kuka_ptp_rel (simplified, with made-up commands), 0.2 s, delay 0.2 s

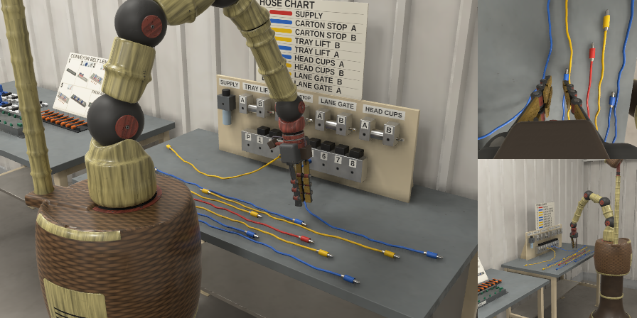R joints 31 22 39 92 -21 26 92, 470 -316 76, -4 -16 -99, -97 24 0, 25. Torso joints 340. Base. Camera -929 -726 805, 85 37 -38, 39 -92 -2

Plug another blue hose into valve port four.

PTP_REL {A1 2.13, A2 2.16, A3 -0.09, A4 -0.39, A5 9.13, A6 -1.00, A7 -8.72}
